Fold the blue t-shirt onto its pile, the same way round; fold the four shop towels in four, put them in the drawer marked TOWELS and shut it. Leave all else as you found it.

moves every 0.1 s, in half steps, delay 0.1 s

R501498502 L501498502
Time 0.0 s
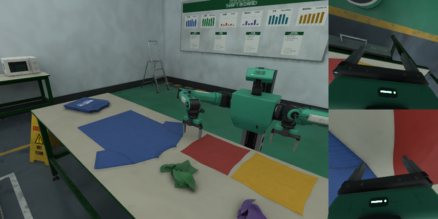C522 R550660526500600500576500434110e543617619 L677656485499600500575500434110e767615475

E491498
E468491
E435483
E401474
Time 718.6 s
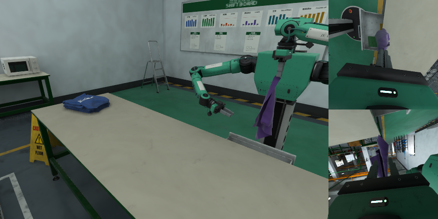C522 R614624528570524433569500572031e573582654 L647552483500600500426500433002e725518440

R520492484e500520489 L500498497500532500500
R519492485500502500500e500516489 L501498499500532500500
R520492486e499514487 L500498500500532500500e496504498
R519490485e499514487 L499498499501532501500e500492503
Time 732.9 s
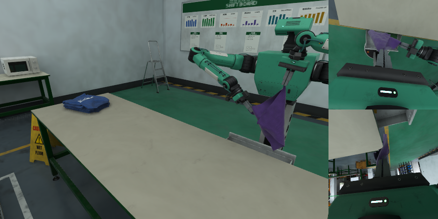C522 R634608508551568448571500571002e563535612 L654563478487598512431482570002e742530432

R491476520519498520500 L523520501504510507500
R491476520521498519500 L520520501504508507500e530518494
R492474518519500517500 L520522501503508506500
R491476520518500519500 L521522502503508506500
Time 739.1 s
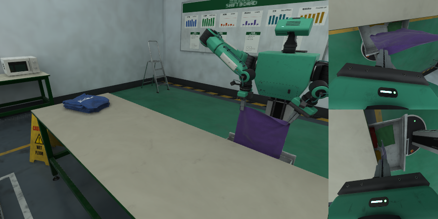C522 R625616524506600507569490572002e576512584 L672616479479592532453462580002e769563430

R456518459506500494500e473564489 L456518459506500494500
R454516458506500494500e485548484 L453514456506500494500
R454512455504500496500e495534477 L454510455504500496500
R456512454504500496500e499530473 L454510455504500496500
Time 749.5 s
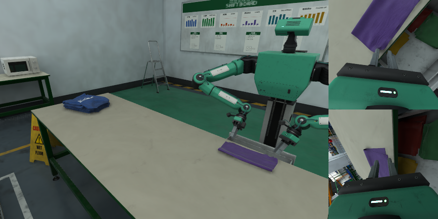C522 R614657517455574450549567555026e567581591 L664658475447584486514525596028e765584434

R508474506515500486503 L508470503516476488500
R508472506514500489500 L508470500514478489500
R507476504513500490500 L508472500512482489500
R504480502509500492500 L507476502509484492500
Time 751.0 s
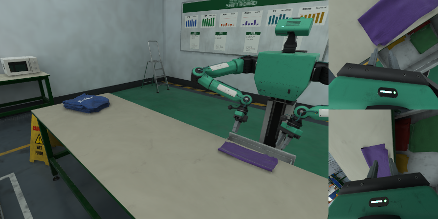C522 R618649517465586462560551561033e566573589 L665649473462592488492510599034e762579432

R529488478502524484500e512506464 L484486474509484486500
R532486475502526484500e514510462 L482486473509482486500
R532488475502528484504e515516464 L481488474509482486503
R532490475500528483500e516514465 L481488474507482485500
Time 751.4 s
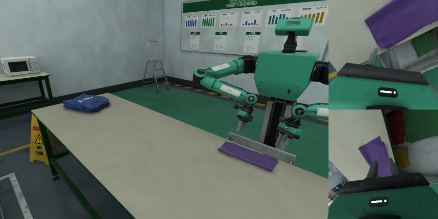C522 R624647512469590470576543549037e569575581 L661647467472596490480504598037e756576431

R532492473502526482500 L481490474507482485500
R532494473503526483500 L481494477507482485500
R532496473502528484504 L484494477509482486504
R533496471500528483500 L484496477509484486500
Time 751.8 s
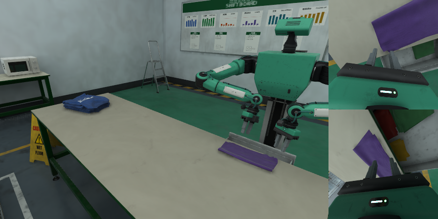C522 R631645505475594477589532532041e572579574 L657646462485599493467501595041e749575430

R532496470500526483500 L485496478506484486500
R532498470502526484500 L483496483506482486500
R532500470502528484504 L485498484507482485504
R532500470500528486500 L485498484507484487500
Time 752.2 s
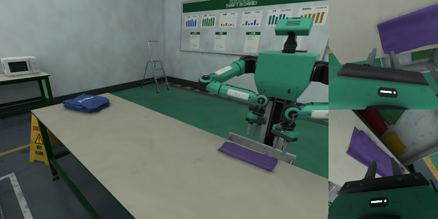C522 R638645498483597483597520514045e577584568 L654645457496600498456500590045e742574431

R531500468500528489500 L486498483506484492500
R532502467500528492500 L485500484504484496500
R531504465499530493503e531516463 L485506484503486497504
R529508464500532494500e532514461 L483508485503486497500
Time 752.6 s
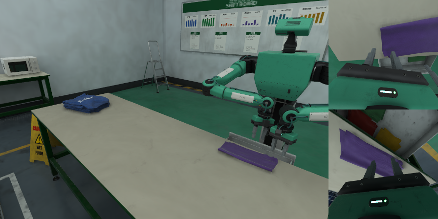C522 R645646490486598487599512489048e583588561 L650646452501600502445499583049e738575431

R528510463500532494500 L482510487503486497500
R526514461500530494500 L482514487503486497500
R525518460500530494504 L483518488503486500503
R525520460500532497500 L485520490503486500500
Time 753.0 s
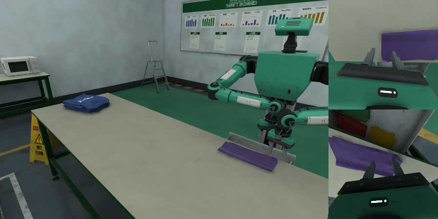C522 R650650481488599491594508467052e591592553 L646650449501600505436497577052e735577432

R525522460500532497500 L485520490503486497500e479510507
R525524457499530496500 L485522490503486497500e476508506
R524526455500530494503 L485524493501486499504
R522524460500528494500 L486526494501488499500
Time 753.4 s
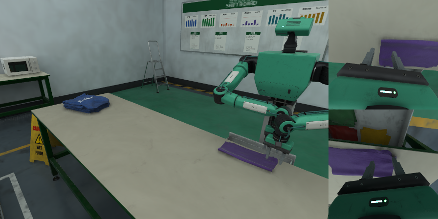C522 R655655472489599494585506448055e600597546 L643655447503600507429497570056e731579433

R521520464499526496500 L489522494503490500500
R516518474497520497500 L492518497503490500500
R510512482499514499500 L494512500501492499500
R504506490
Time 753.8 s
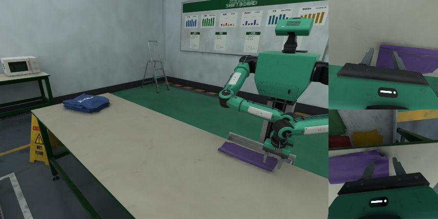C522 R658659466491600496576504436055e607600543 L641659445503600509424496565056e729582435

hold
hold
hold
R500506503 L501506501
R499514501 L504514499
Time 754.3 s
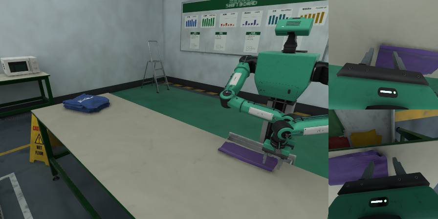C522 R659660465491600496576504435055e608601542 L641659445503600509424496565056e729582435

R500518500 L504518499
R501516501e504502499 L504518499
R500516503499502499500e503502500 L504518499
R499516501 L504516499
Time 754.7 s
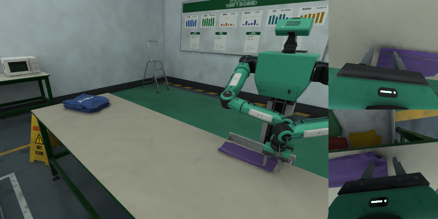C522 R659664465491600496576504435055e609602542 L642664445503600509424496565056e729584435

R499510501 L503508500
L501502501
L501498501497500500500
L500498503
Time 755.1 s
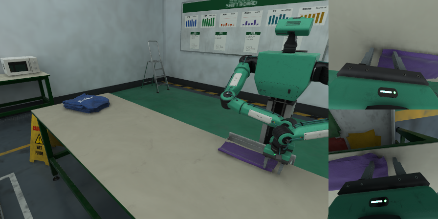C522 R659666464492600495575503434055e609602543 L643666444503600509424496565056e730585435

R500498503
hold
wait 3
L499498501
hold
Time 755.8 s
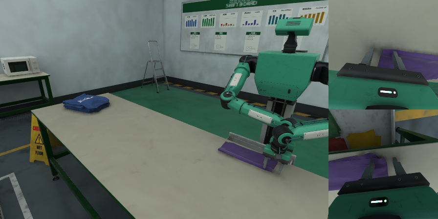C522 R659666464492600495576503435055e609602543 L643666444503600508424497565056e729585435

hold
hold
R500506503 L500504503
R500512503 L500510503
L500510503
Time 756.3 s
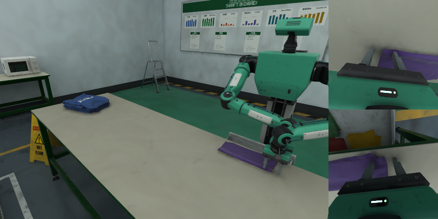C522 R659666464492600495576503435055e609603543 L643667444503600508424497565056e729586436

R500508503
hold
hold
L500500503
L500502503
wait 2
R498504504500500500493 L498502504503500500492
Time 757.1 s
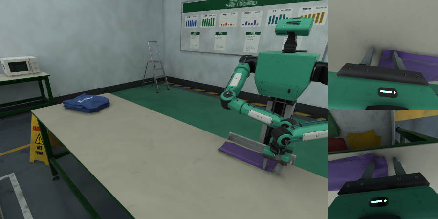C522 R658666464492600495576503435055e609603543 L643668444503600508424497565056e729586436

R496502507500500500487 L497500506503500500486
R494502508 L494500508501500501500
R493502507500500500494 L491500511501500501494
R493502507 L491500511
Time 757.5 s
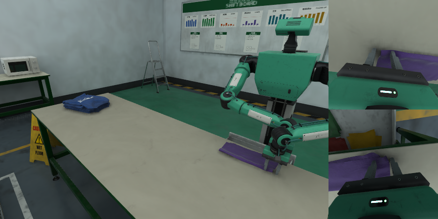C522 R658666465492600496576504435036e609603543 L642668445503600509424497565037e728586436

R494502508501500501492 L493500510501500501493
R494502508 L494500508501500504500
R494502508501500501495 L494500508501500504492
R493502507 L494500508
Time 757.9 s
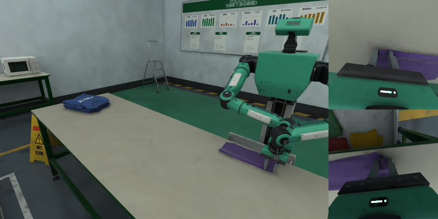C522 R657666466491600497575505435023e608603544 L641668446502600509424495565022e728587436

R493502507501500501494 L493500510501502501494
R491502508 L493500510503500503500
R493502510501500504494 L493500507503500503494
R494502508 L496500507504500504500
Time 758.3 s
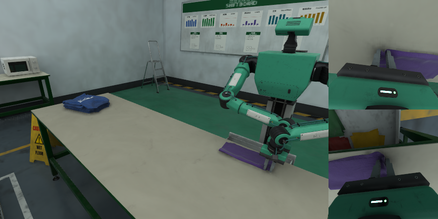C522 R655666467489599498575507435011e607602544 L639668447500599511424493565013e727587437

R493502507504500504497 L496500507504500504494
R491502508506500506500 L496500507506500506500
R493502507506500506500 L494500508506500506500
hold
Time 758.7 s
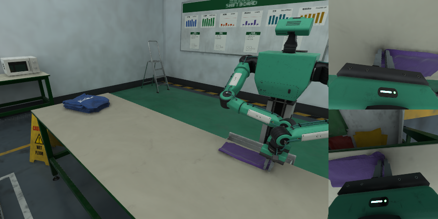C522 R654666468485599501575512435006e608602543 L638667448497599514425488565011e729588437

R497502506
L497500506501500501504
R498502504501500501495 L497500506501500501490
hold
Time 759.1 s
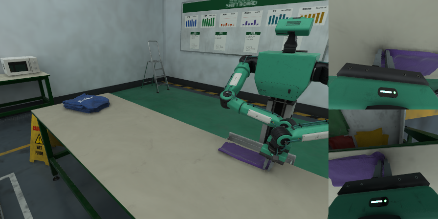C522 R654666468485599502575512435005e608602543 L638667448496599514425488564010e729588437

R497502503
hold
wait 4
R503500500497500497500
R506498497494500494500
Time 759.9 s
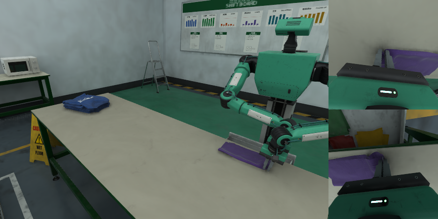C522 R654666468486599501575511435002e608602543 L638667448496599515425488565010e729588437

R509498495493500493500
R509496495493500493510
R507496496
R506494497497500497518
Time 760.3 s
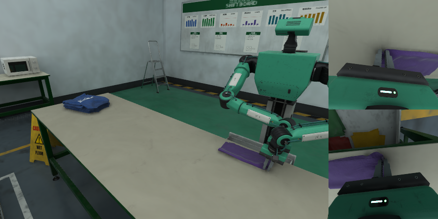C522 R656666467490599498576506435012e608603544 L638667448496599515425488564010e729588437

R506494497
R504494502499500501511
R503492503
R504490504500500500510
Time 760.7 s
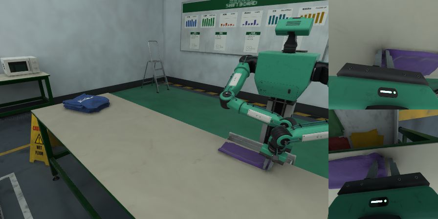C522 R657665466490599497576506435043e608602543 L638667448496599515425488564010e729588437

R504490507
R504490507500500500510
R504490507
R505490509
